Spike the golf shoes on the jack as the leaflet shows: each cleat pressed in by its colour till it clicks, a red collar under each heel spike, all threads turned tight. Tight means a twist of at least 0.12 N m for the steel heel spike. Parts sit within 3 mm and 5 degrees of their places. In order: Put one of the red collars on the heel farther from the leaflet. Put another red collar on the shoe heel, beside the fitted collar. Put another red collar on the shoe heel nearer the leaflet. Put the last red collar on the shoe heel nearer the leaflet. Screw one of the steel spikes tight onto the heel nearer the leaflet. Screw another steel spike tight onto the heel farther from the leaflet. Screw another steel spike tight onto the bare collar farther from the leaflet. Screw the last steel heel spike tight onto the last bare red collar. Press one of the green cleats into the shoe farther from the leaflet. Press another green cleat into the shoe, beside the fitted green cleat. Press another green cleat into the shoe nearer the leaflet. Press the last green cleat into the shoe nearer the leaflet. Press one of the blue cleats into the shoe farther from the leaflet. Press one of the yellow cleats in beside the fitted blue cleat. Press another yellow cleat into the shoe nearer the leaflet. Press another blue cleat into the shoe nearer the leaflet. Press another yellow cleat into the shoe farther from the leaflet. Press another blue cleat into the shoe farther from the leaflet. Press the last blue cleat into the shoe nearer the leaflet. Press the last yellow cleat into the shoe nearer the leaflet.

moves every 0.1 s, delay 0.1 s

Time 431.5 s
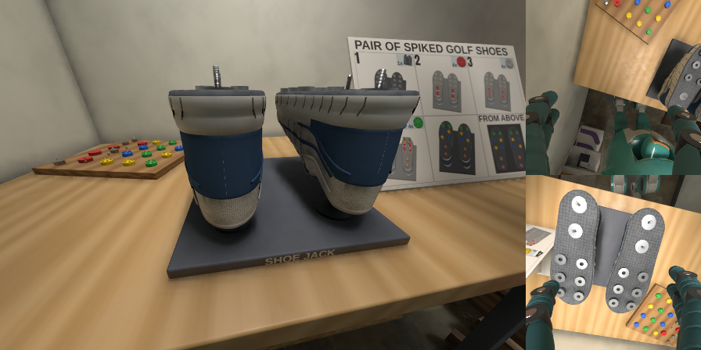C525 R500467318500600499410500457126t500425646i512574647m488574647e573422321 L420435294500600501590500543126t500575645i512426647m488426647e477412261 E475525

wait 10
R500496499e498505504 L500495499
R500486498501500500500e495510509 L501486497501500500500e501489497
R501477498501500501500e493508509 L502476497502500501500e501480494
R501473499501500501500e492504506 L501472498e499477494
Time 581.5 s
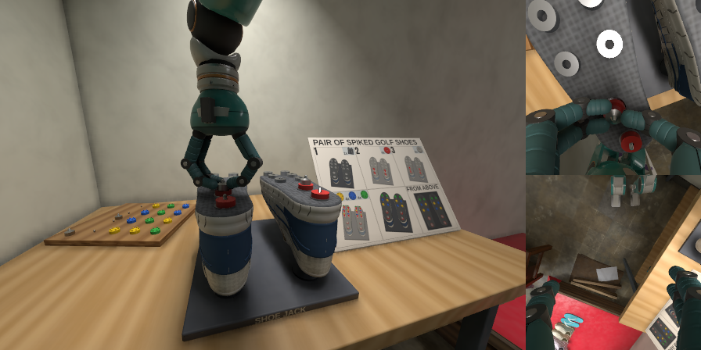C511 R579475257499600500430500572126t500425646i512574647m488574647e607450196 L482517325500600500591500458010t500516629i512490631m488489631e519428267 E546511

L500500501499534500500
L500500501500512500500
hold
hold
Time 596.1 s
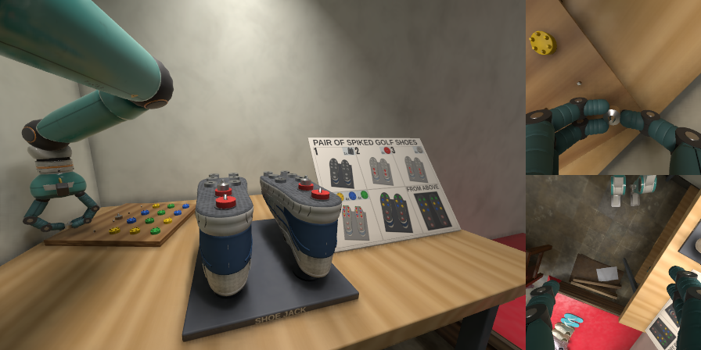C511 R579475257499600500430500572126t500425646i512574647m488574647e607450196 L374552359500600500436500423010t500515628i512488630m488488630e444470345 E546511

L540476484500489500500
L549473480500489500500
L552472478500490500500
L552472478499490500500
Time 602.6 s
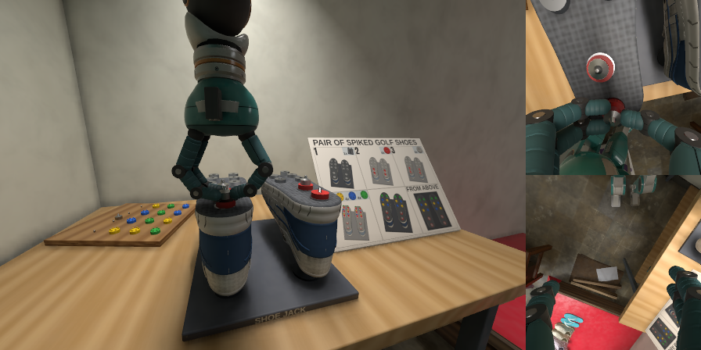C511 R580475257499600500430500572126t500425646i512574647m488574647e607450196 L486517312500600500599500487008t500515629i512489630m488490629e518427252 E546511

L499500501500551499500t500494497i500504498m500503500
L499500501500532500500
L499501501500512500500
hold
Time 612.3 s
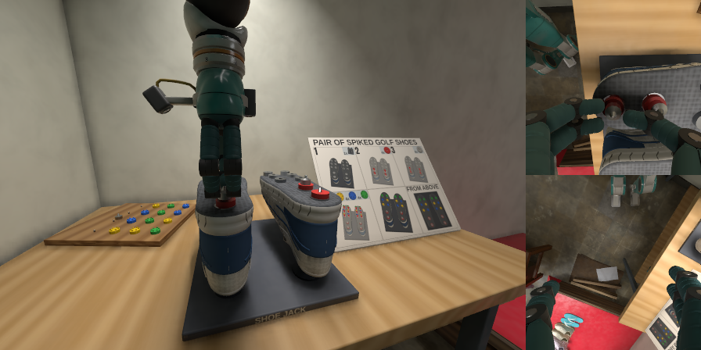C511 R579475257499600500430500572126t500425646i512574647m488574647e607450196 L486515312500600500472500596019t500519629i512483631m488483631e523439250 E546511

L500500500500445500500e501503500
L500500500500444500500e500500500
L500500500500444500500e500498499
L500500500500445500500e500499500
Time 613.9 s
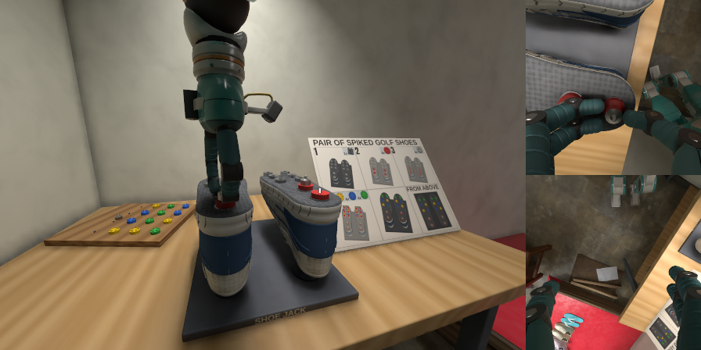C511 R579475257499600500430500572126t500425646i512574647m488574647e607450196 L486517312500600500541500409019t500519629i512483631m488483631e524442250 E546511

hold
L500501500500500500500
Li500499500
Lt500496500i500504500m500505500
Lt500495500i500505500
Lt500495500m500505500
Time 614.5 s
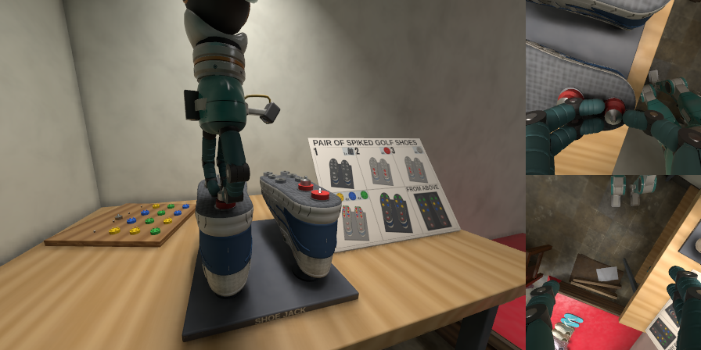C511 R579475257499600500430500572126t500425646i512574647m488574647e607450196 L486517312500600500545500411018t500518629i512483631m488483631e524442250 E546511

L499500500500501500500t500501500i500505500m500506500
L499500501500502500500i500505500m500501500
L500500501500504500500t500500499i500501499m500501499
L500500500500507500500t500495498i500501498m500502498e499495499
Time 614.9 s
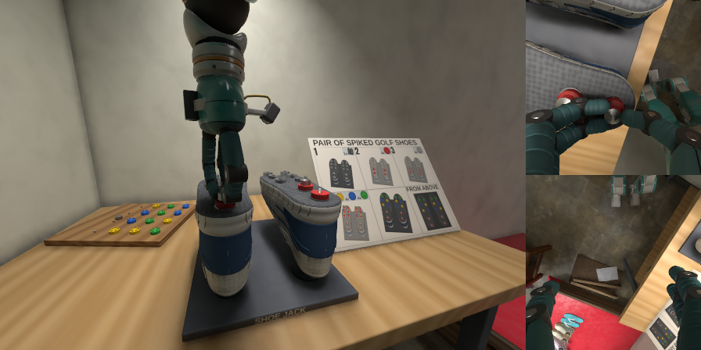C511 R579475257499600500430500572126t500425646i512574647m488574647e607450196 L486517312500600500544500410012t500517630i512489631m488488632e524442250 E546511

L500500500500515500500t500493497i500502498m500504498
L500500500500525500500m500503498
L500499501500540500500e498493500
L500500501500552500500t500495498i500504498m500504498
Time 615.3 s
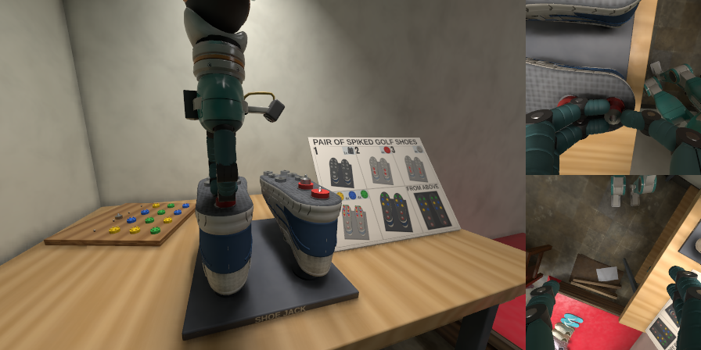C511 R579475257499600500430500572126t500425646i512574647m488574647e607450196 L486517312500600500522500402010t500516629i512488631m488488631e524440250 E546511

L500500501500557500500e496489502
L500500501500558500500t500494497i500505498
L500500501499558500500m500505498e497489503
L500500500499558500500i500505497
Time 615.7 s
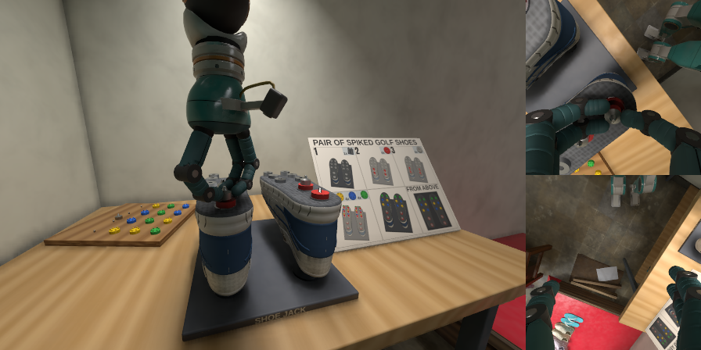C511 R579475257499600500430500572126t500425646i512574647m488574647e607450196 L486517312500600500443500418010t500516629i512488631m488489631e522437250 E546511

L500500500500558500500t500493497e494487502
L500500500500558500500m500505497
L500500500500558500500i500506497
L500500500500558500500e494488503
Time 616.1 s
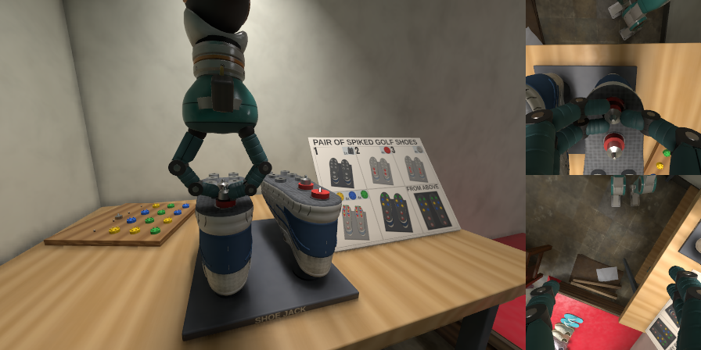C511 R580475257499600500430500572126t500425646i512574647m488574647e607450196 L486517312500600500400500491010t500516629i512488631m488489631e520431251 E546511

L500500500500559500500
L500500500500558501500
L500500500500558501500e500501499
L500500500500558500500
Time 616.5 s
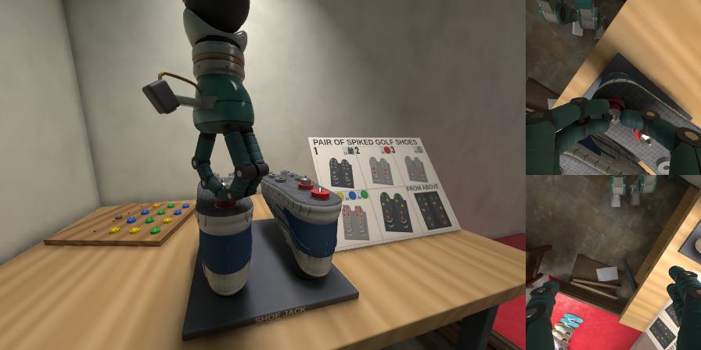C511 R579475257499600500430500572126t500425646i512574647m488574647e607450196 L486517312500600500430500571010t500515629i512488631m488489631e518427252 E546511

L500500500500558500500e499499501
L500500500500558500500e501502499
L500500500500558500500
L500500500500558500500e500501501
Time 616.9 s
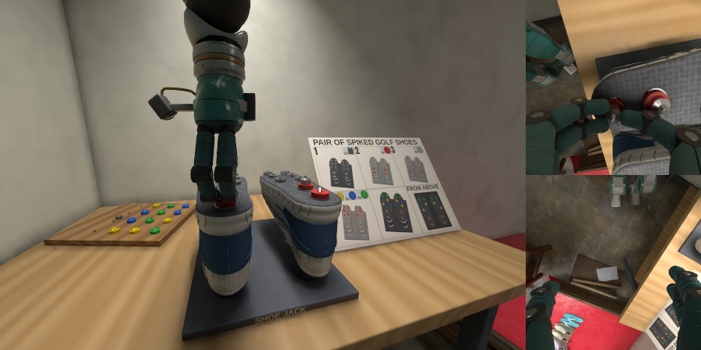C511 R579475257499600500430500572126t500425646i512574647m488574647e607450196 L486517312500600500510500600010t500515629i512488631m488489631e518427252 E546511

L499500500500558500500
L499500500500558500500e499499502
L500500501500558500500e502504500
L500500501500558500500
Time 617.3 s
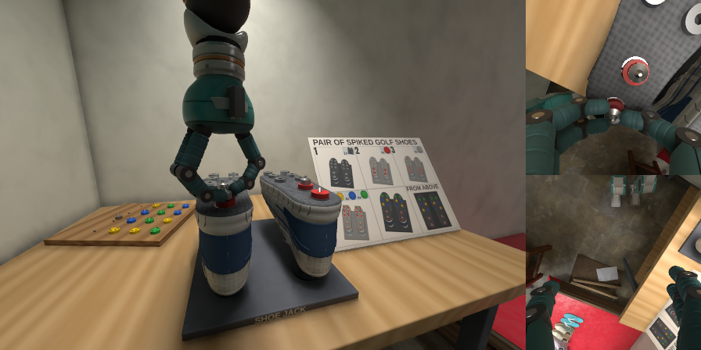C511 R580475257499600500430500572126t500425646i512574647m488574647e607450196 L486517312500600500583500556010t500515629i512488631m488489631e518426253 E546511

L499500501500559500500e501501500
L499500501500558500500
L500500501500558500500
L500500501500554499500
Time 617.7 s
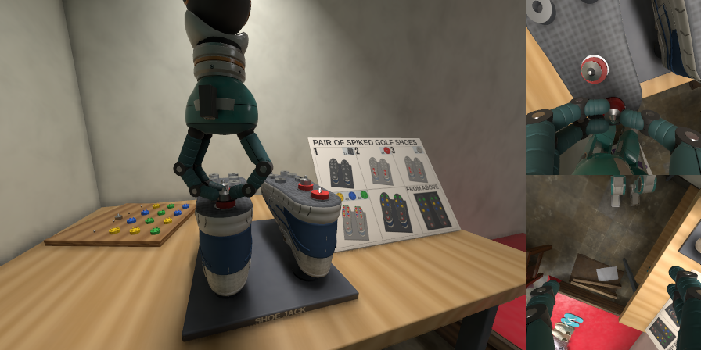C511 R579475257499600500430500572126t500425646i512574647m488574647e607450196 L486517312500600500596500472010t500515629i512488631m488489631e518427252 E546511

L500500501500534499500
L500500501500512500500
hold
hold
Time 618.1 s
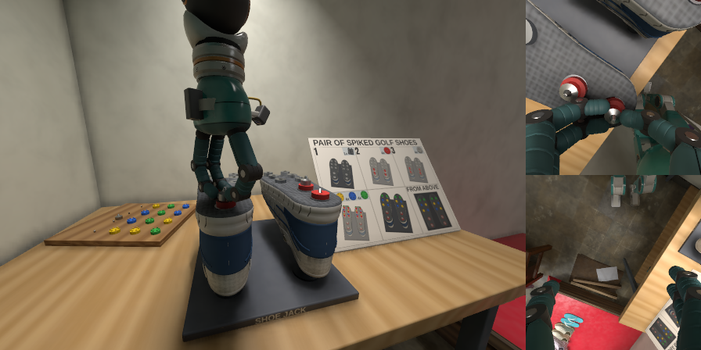C511 R579475257499600500430500572126t500425646i512574647m488574647e607450196 L486517312500600500569500428010t500515629i512488631m488489631e516424253 E546511

Lt500496498i500505497m500504498
L500500501500498500500t500499499i500502499m500501499
L500499501500493500500t500501500i500499500m500499500
L500497501500485500500t500502500i500497500m500498500
L500496501500468500500t500503500i500496500m500496500
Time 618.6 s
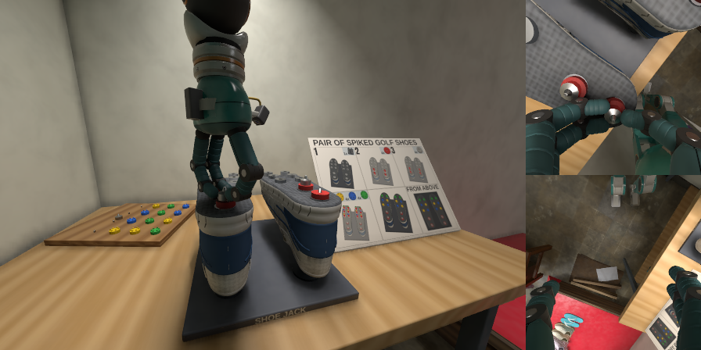C511 R579475257499600500430500572126t500425646i512574647m488574647e607450196 L486517312500600500574500433012t500517630i512488631m488488631e516424253 E546511

L500497500500453500500t500503500i500496500m500496500
L500499500500446500500t500501500i500496500m500495500
L500500500500445500500m500497500
L500500500500445500500
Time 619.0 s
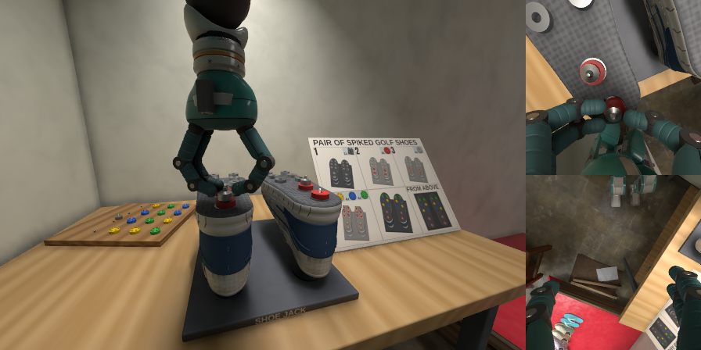C511 R579475257499600500430500572126t500425646i512574647m488574647e607450196 L486516312500600500599500486018t500519630i512484631m488484631e519429251 E546511

L500500500500444500500e505511498
L500500499500444500500
L500500500500445500500
L500499500500445500500e504509499
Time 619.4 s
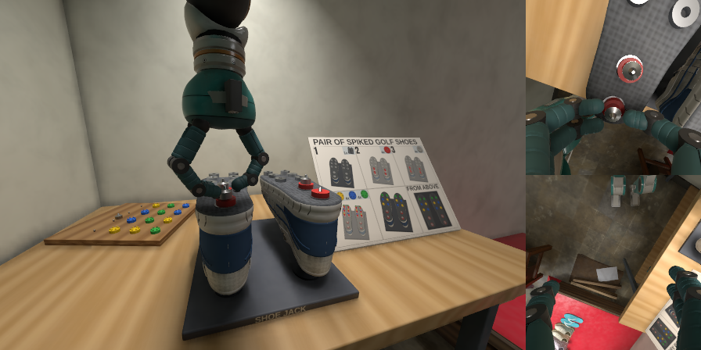C511 R580475257499600500430500572126t500425646i512574647m488574647e607450196 L486515312500600500576500565019t500519630i512482631m488482631e521434250 E546511

L500500500500444500500
L500501500500444500500e504510499
L500501500500445500500
L500500500500445500500e502506500
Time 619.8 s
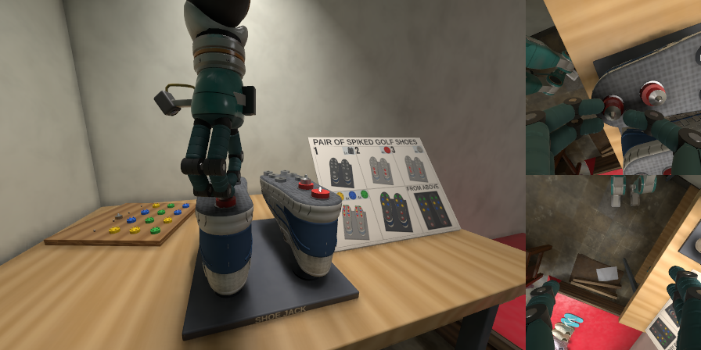C511 R579475257499600500430500572126t500425646i512574647m488574647e607450196 L486515312500600500493500600019t500519630i512482631m488482631e523440250 E546511

L500500500500444500500e501503500
L500500500500444500500e501501499
L500500500500445500500e500501501
L500500500500445500500e500501501
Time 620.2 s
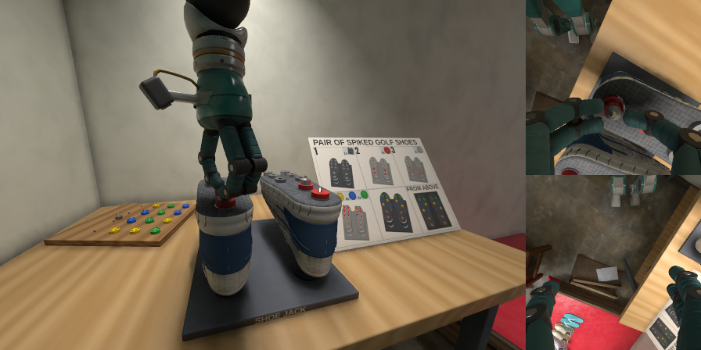C511 R580475257499600500430500572126t500425646i512574647m488574647e607450196 L486515312500600500428500569019t500519630i512482631m488482631e524441250 E546511

L500500500500444500500e500501501
L500500500500444500500e500500500
L500500500500445500500e500498499
L500500500500445500500e500498499
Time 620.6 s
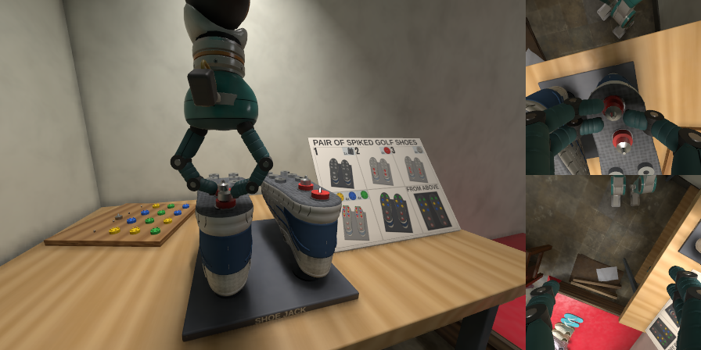C511 R580475257499600500430500572126t500425646i512574647m488574647e607450196 L486516312500600500400500492019t500519630i512482631m488482631e524441250 E546511

L500500500500445500500e500500500
L500499500500444500500e500500500
L500500500500444500500e500500500
L500502500500445500500e500500501
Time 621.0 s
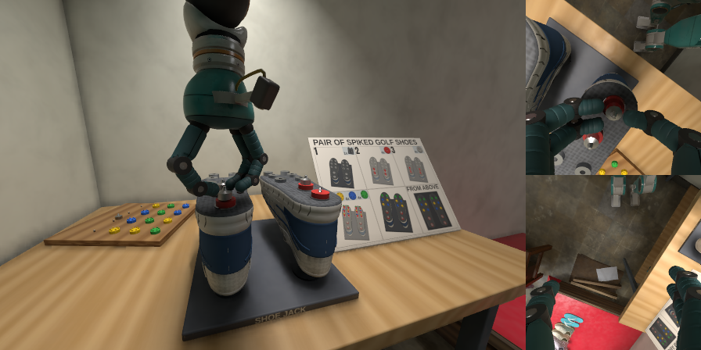C511 R579475257499600500430500572126t500425646i512574647m488574647e607450196 L486515312500600500439500421019t500519630i512482631m488482631e524441250 E546511

L500502500500445500500e501502500
L500503500500444500500e501502500
L500504500500448500500e501502501
L500503500500468500500e500501502
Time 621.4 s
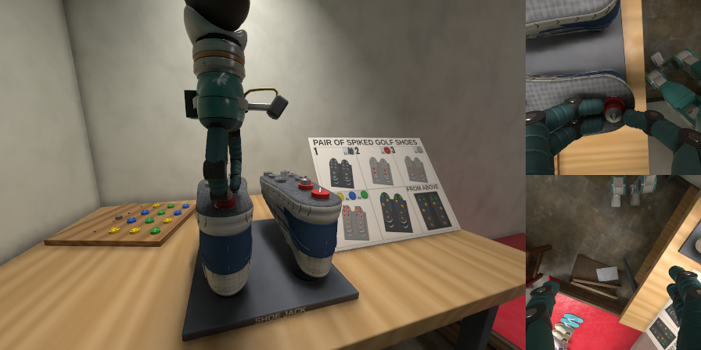C511 R579475257499600500430500572126t500425646i512574647m488574647e607450196 L486517312500600500528500404019t500519630i512482631m488482631e524442250 E546511

L500501500500489500500
hold
L499501500
Lt500495500i500504500m500505499
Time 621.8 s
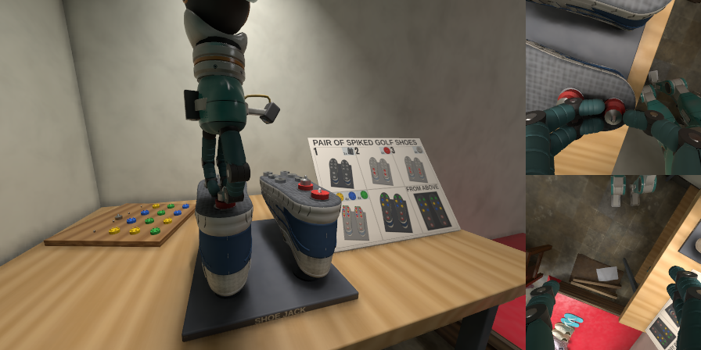C511 R580475257499600500430500572126t500425646i512574647m488574647e607450196 L486517312500600500545500411019t500519630i512483630m488482631e524442250 E546511

Lt500494500m500506499
Lt500497500i500505501
L500500500500501500500t500501499i500505500m500505500
L500500501500502500500i500505500m500500501
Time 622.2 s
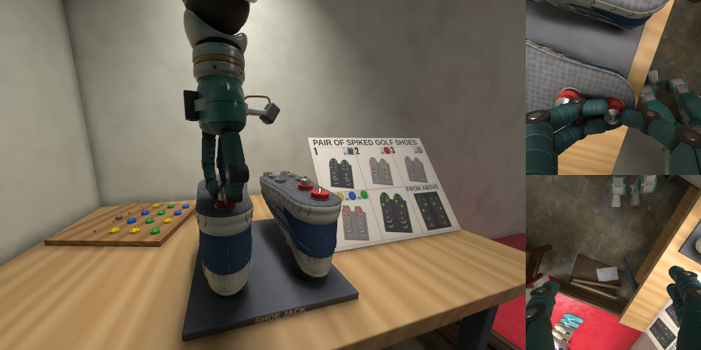C511 R579475257499600500430500572126t500425646i512574647m488574647e607450196 L486517312500600500545500411012t500517630i512487631m488488631e524442250 E546511

L500500501500504500500t500500499i500501500m500501500
L500500500500507500500t500496499i500501499m500501499
L500500500500516500500t500494498i500502498m500503498
L500500500500526500500e498494501
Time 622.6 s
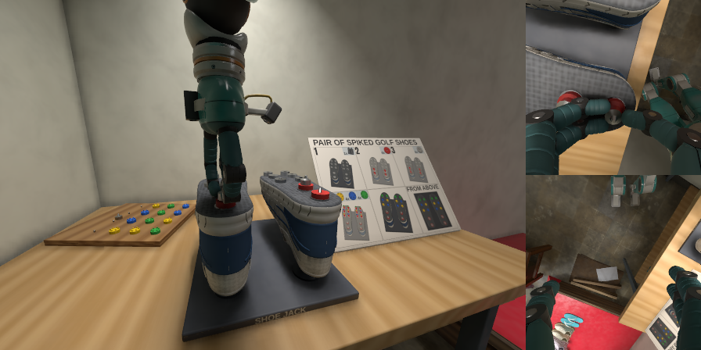C511 R579475257499600500430500572126t500425646i512574647m488574647e607450196 L486517312500600500537500407011t500517629i512489631m488488631e524442250 E546511

L500500500500539500500t500495498i500503498m500504498
L500500500500551500500e496490502
L500500501500557500500t500495498m500505498
L500500501499558500500t500494497i500504498m500505497e496488504
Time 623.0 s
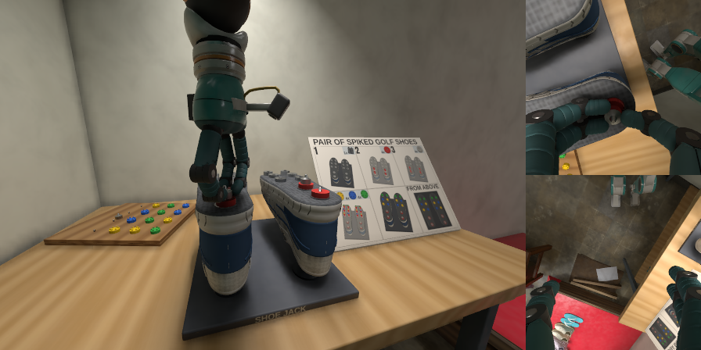C511 R580475257499600500430500572126t500425646i512574647m488574647e607449196 L486517312500600500473500404010t500516629i512489630m488488631e523438250 E546511

L500500501500558500500i500505498m500506497
L500500501500559500500t500493497e495488502
L500500501500559500500
L500500501500558500500
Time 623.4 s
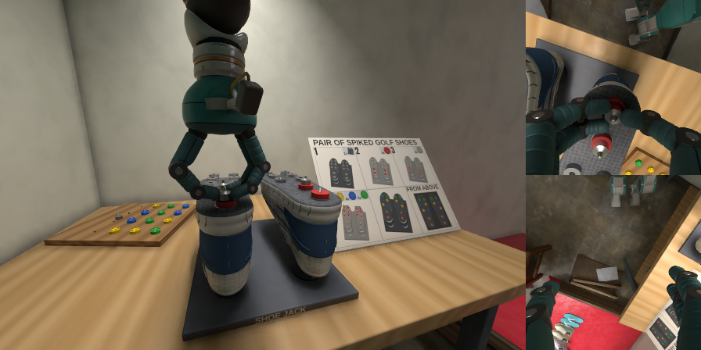C511 R580475257499600500430500572126t500425646i512574647m488574647e607450196 L486517312500600500409500459010t500516630i512489631m488489631e521434251 E546511

L500500501500558500500e495488502
L500500501500558500500
L500500501500558500500e494487503
L500500501500558501500
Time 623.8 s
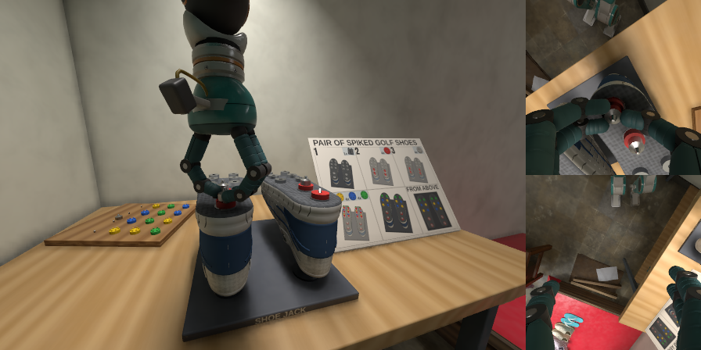C511 R579475257499600500430500572126t500425646i512574647m488574647e607450196 L486517312501600500410500544010t500516630i512488631m488488631e519429252 E546511

L500501501500558501500e499499501
L500501501500558500500
L500501501500558500500e500500501
L500501500500558500500e502505499
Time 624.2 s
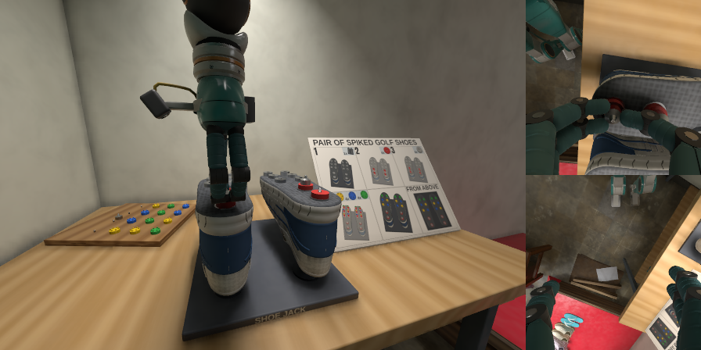C511 R579475257499600500430500572126t500425646i512574647m488574647e607450196 L486517312500600500487500599010t500515629i512488631m488488631e518426253 E546511

L500500500500558500500
L500500500500558500500e501503500
L500501500500558500500
L500501500500558500500
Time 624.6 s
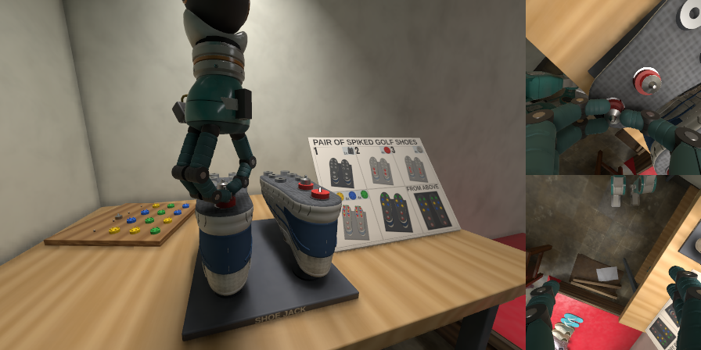C511 R579475257499600500430500572126t500425646i512574647m488574647e607450196 L486517312500600500560500580010t500515629i512489631m488488631e518427252 E546511

L500501500500559500500e501502500
L500501500500559500500t500494497m500507495
L500500500500558500500
L500500500500558500500e500502501
